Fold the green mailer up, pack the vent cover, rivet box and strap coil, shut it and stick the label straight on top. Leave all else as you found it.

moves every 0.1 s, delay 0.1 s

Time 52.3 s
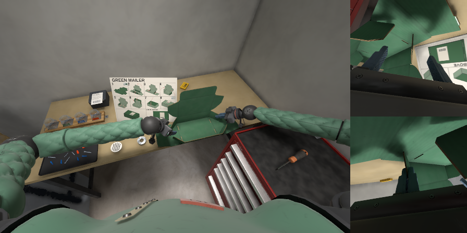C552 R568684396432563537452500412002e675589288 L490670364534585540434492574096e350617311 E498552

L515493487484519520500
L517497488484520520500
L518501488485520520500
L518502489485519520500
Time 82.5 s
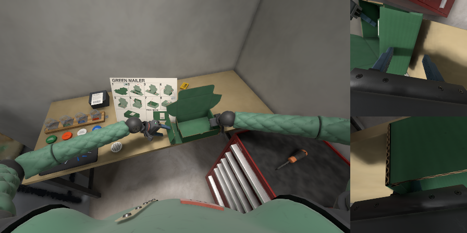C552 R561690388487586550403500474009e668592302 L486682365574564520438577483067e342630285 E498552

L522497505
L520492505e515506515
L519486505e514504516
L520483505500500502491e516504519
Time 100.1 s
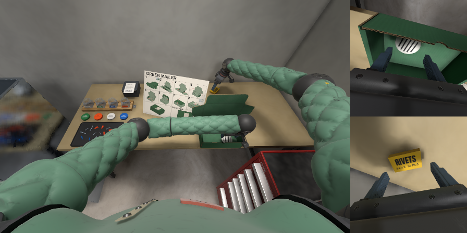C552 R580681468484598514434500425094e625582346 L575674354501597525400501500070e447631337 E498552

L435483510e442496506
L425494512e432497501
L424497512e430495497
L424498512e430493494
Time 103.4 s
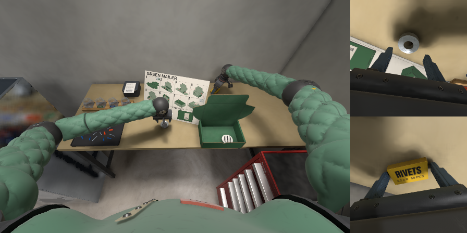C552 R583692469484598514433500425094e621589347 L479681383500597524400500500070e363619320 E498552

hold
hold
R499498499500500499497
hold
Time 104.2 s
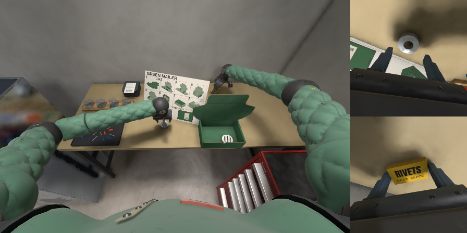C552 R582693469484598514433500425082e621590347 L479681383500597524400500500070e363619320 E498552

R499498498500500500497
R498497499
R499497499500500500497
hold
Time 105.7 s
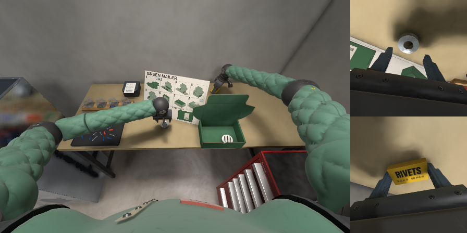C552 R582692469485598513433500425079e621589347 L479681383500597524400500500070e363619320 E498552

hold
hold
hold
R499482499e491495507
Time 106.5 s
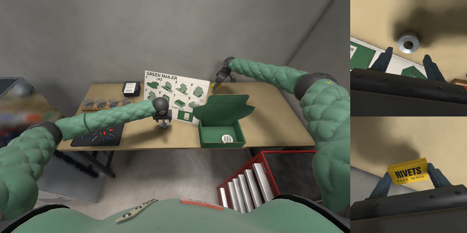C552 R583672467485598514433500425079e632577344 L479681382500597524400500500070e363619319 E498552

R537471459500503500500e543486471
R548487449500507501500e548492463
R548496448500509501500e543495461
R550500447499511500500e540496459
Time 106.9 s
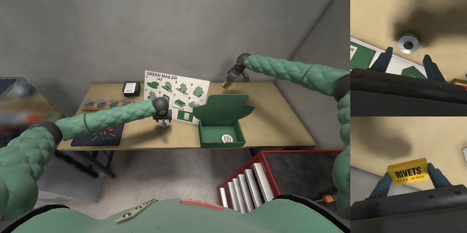C552 R603665446486598516426501433079e654571327 L479681383500597524400500500070e362620320 E498552

R548499446499511500500e537495458
R549498446500511500500e535494457
R548497447500511500500
R546498446499511500500
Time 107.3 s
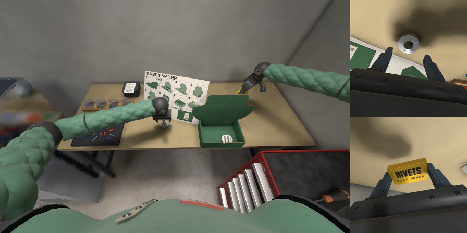C552 R622665426489598518417501445079e672566304 L478681383500597524400500500070e362619320 E498552

R542499443499511500500
R532499437500510500500
R520498432500510500500e522488451
R509498429500511500500e518486454
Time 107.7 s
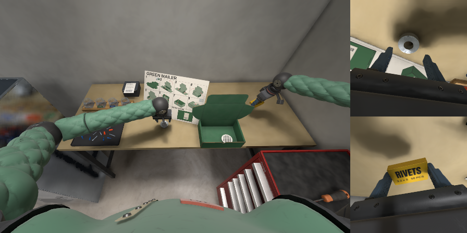C552 R636665401492598519409501458079e683561280 L478681383500597524400500500070e362619320 E498552

R501498429499511500500
R489499430499511500500
R476500438500511500500
R456500459500511501500
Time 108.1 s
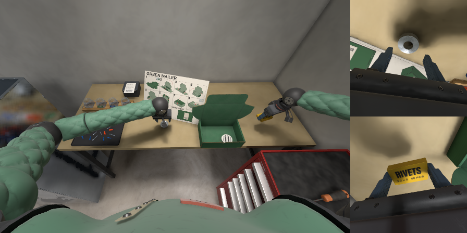C552 R632665372495598521403501474079e689556261 L478681384500597524400500500070e362619321 E498552

R438501481499511501500
R429501494499510500500
R428501497499510500500e486517548
R429500497500510500500
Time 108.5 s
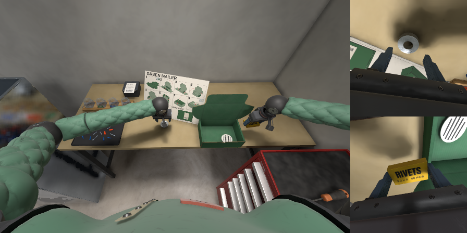C552 R600666367498598521400500492079e686561273 L478681384500597524400500500070e362620321 E498552

R430500496500509500500
R428506496500506500500
R433514499e469529557
R450534506e469530550
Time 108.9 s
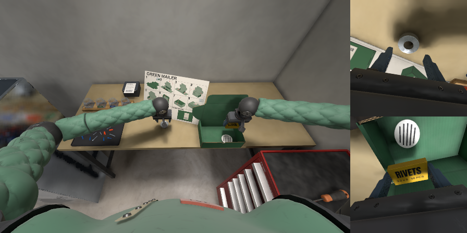C552 R575670367500598521400501499079e676572295 L479681384500597524400500500070e362620321 E498552

R470550512e472532537
R487547508e480527521
R497534501e488517511
R501518498
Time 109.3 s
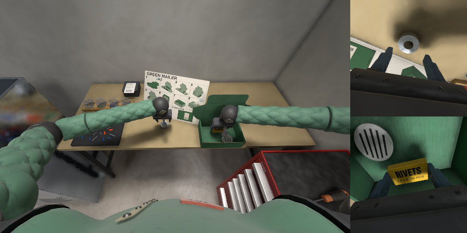C552 R567689370500598520400500499079e669582304 L479681383500597524400500500070e363619320 E498552

R500507498501500500513
R499501499
hold
hold
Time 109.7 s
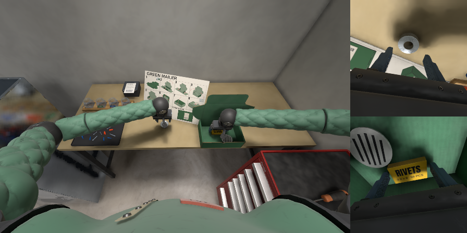C552 R567691370500598521400500499092e668583305 L479681384500597524400500500070e363620321 E498552

R500499500
hold
hold
hold
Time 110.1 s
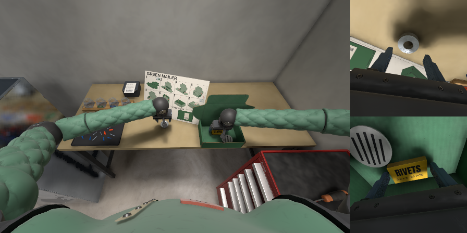C552 R567691370500598521400500499092e668583304 L479681384500597524400500500070e363620321 E498552

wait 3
R499499499
R499500499
hold
hold
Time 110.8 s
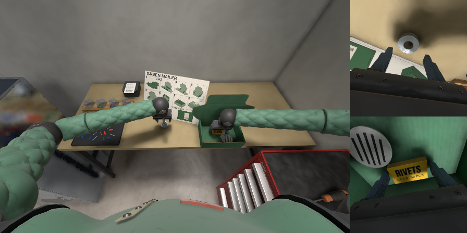C552 R567691370500598521400500499092e668584305 L479681384500597524400500500070e363620321 E498552

hold
R499477496
R499456492500500500460
R501446490500500500460e511477493
R504449489500499500460e512476491
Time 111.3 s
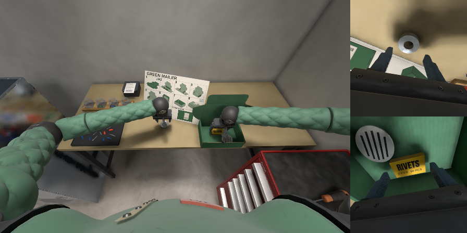C552 R568677367500598521400500499071e672577301 L479681383500597524400500500070e363619320 E498552

R513453493500495500465
R524458495499489500500
R533461496499479500500
R536465496500471500500
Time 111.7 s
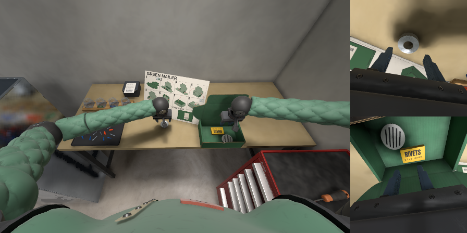C552 R577659365496598520402500482036e680566289 L479681384500597524400500500070e363619321 E498552

R536466496500468500500
R537465497500467500500
R537465497500466500500
R536467498500467500500
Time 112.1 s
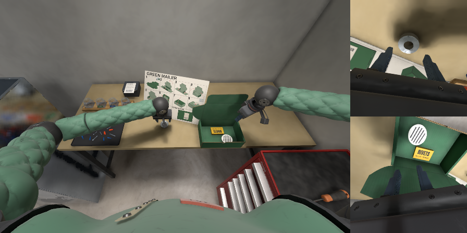C552 R591646365488598517418500443036e687556270 L479681384500597524400500500070e362619321 E498552

R536467502500467499500
R534467509500467499500
R525474522500467500500
R515483534500467500500e493500531
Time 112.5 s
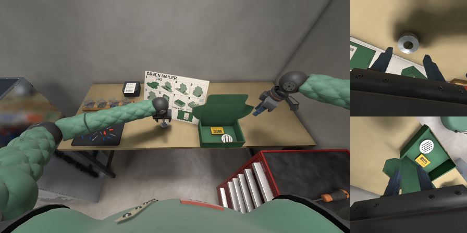C552 R606633367482598510454500411036e689552263 L478681384500597524400500500070e362620321 E498552

R505503534500466500500e490505540
R498519525500469499500e489509539
R496519511500480499500e492507527
hold
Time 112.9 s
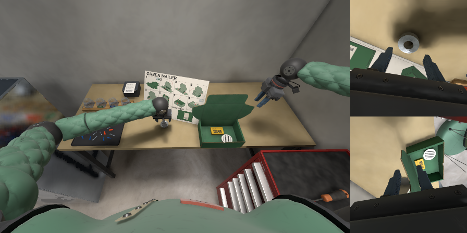C552 R608636380479598499498499400036e686554275 L478681384500597524400500500070e362620320 E498552

hold
hold
hold
hold
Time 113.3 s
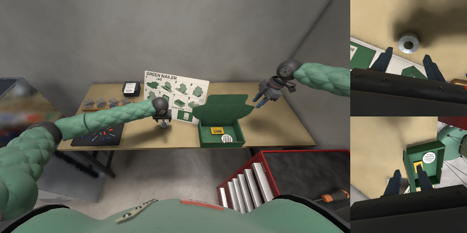C552 R608636380479598500501500400036e686554276 L478680384500597524400500500070e362619321 E498552

R498500501
R498499501
hold
hold
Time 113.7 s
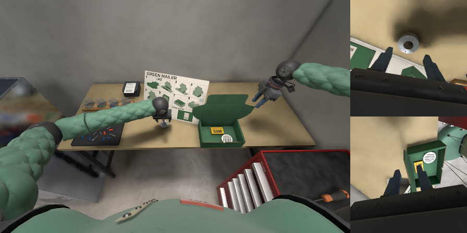C552 R608637380479598499501500400036e686554276 L478681384500597524400500500070e362619320 E498552

hold
L500514499e507504502
L501529500e511509501
L501529500
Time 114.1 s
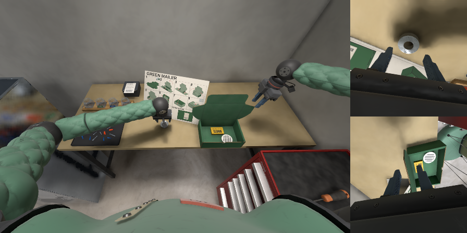C552 R608637380479598500501500400036e686554276 L479685384500597524400500500070e363621320 E498552

L500518500
L500508499
hold
hold
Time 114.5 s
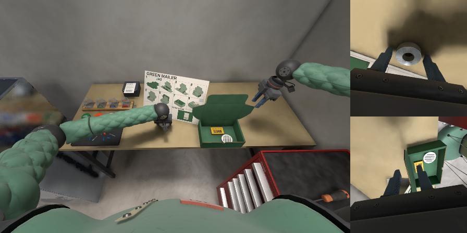C552 R608637380479598499501500400036e686554276 L479692384500597524400500500070e364623319 E498552

L499499499500500500497
hold
hold
L499499499500500500497
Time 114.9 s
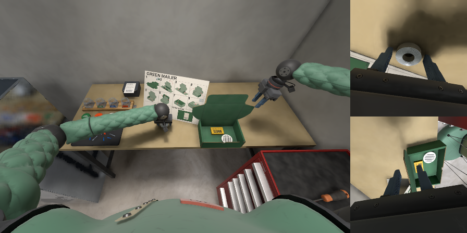C552 R608637380479598500501500400036e686554276 L479692384500597524400500500067e364623319 E498552

hold
L499498498500500500497
hold
L499499499500500500497
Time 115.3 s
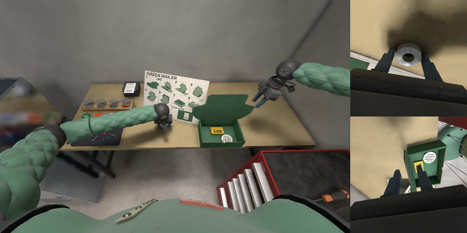C552 R608637380479598499501500400036e686554276 L479692384500597524400500500061e364623319 E498552

hold
L500499499500500500497
hold
L499498499501500500497
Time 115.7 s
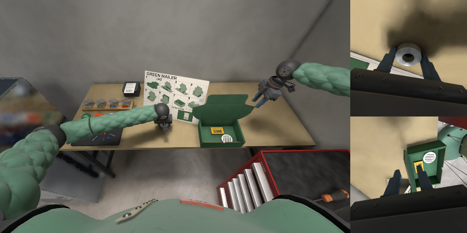C552 R608637380479598499501500400036e686554276 L479692384500597524400500500056e365623319 E498552

hold
hold
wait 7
L499497499
hold
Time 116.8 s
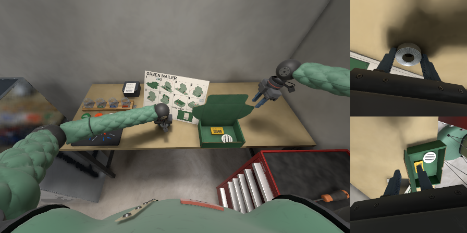C552 R608637380479598499501500400036e686554276 L479692384500597525400500500056e364623319 E498552

hold
hold
L499483499
L500465499
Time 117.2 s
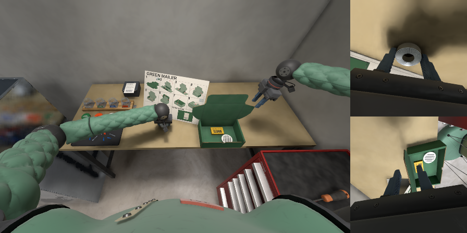C552 R608637380479598499501500400036e686554276 L479690384500597525400500500056e364622319 E498552

L502446497e499482514
L507439491e502480517
L524451476e514492517
L542470462e530507517
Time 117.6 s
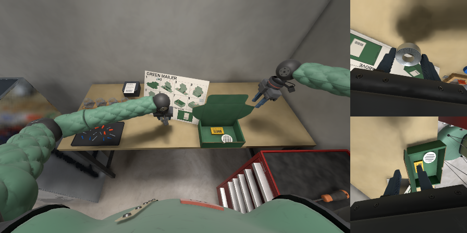C552 R608637380480598499501500400036e686554276 L486667377500597525400500500056e364616325 E498552

L556489458e545518518
L563497463e555521519
L565501472e561520519
L568500478e566518519
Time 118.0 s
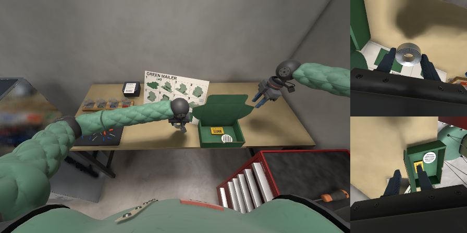C552 R608637380479598499501500400036e686554276 L510666364499597525400499500056e386625332 E498552

R498498499 L567500482e568515517
L570501481500500499500e572514513
L568504482e570512508
L563513483e566512503
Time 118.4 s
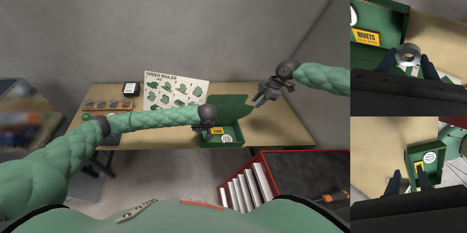C552 R608637380479598499501500400036e685554276 L539668357500597524400500499056e414630337 E498552

L548534488e549515495
L530551493e531518488
L511548498e514515488
L501534499e506510491
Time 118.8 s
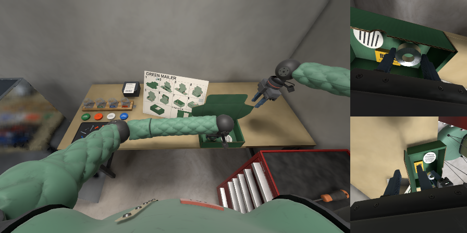C552 R607637380479598500501500400036e684554276 L554686354499597524400500499056e427637334 E498552

L497518500
L497509499500500500512
hold
L500500499
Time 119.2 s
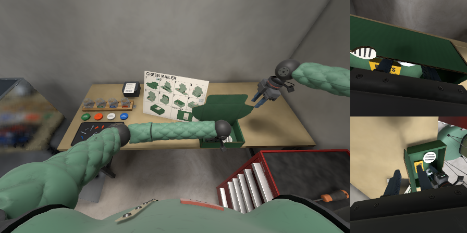C552 R607637380480598500501500400036e685554276 L554692354500597524400500499068e428639332 E498552

hold
L499499499
hold
hold
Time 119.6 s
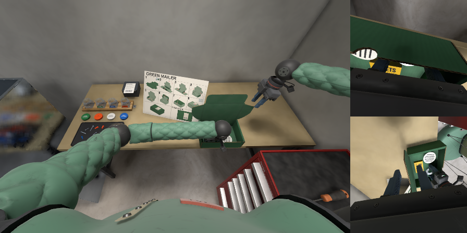C552 R607637380479598499501500400036e685554276 L554692354500597524400500500068e427639332 E498552

hold
L499477499
L499456499500500500468e505487512
L498447499e504483515
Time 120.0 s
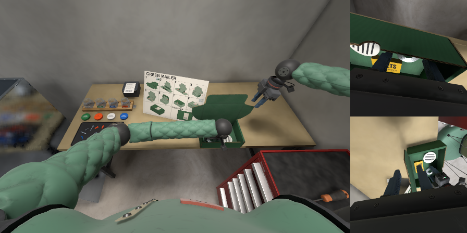C552 R607637380479598500501500400036e685554276 L554683354500597524400500500068e428636334 E498552

L494451500500501500500e501484514
L483456503501505499500e487483514
L472462507503511498500e470480513
L465468508504520496500e453476511
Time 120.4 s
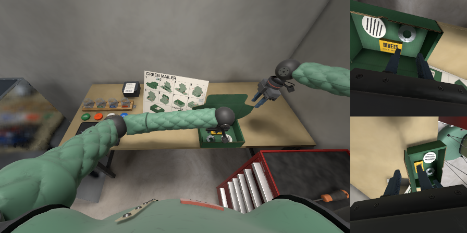C552 R607637380479598499501500400036e684554276 L547664355503597526400502508036e420629340 E498552

L462470509506529494500e441471509
L461473509507532493500e436470504
L461473508507533493500e435468499
L462472508507532493500e436467495
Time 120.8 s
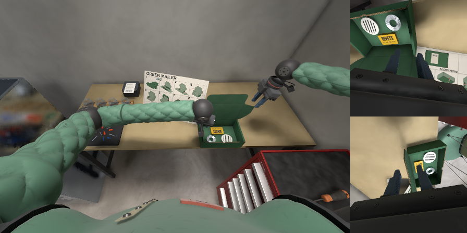C552 R607637380480598500501500400036e685554276 L532652359525592529414508551036e393616341 E498552

L463472509507532493500
L465474513506532493500
L468475519506532493500
L477479529507532493500
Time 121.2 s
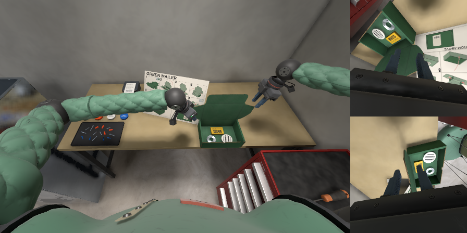C552 R608637380479598500501500400036e686554276 L517641366546586520448508585036e367601337 E498552

L487486536507533493500
L503501532507533493500
L514515521506530494500
L512513509504519496500
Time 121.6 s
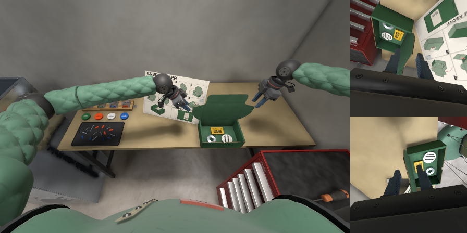C552 R608637380479598499501500400036e686554276 L519642379561579500497502600036e365595337 E498552

L504503502
hold
L498498497501500500500
R498500499500500500497 L500501498
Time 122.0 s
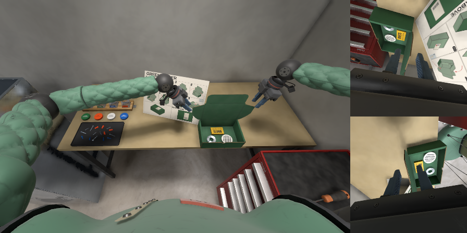C552 R608637380479598500501500400036e686554275 L519643379562579500499501600036e365596337 E498552

R497516502501500500497 L510513502501500500500e515506507
R495531505501500500489 L519525506501499500488
R495531504 L519524505
R496520501500500500476 L512515501500499500464
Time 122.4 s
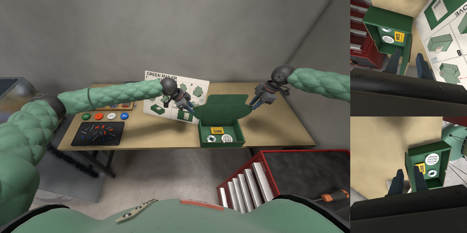C552 R607647382479598500501500400024e684556279 L525651381561579501499500600035e371600340 E498552

R497508497501502500500 L505506497501498500500
R497499495501504500500 L500500495501497500500
L499498496500497500500
hold
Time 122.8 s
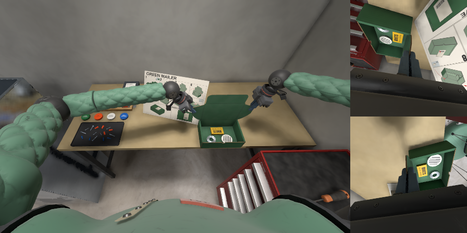C552 R606649381479598501497501400002e684557279 L526653380561579503495499600002e372602339 E498552

R499499500
hold
R499499498501503500500 L500498499501498500500
R498499492503513500500 L501499492503488500500
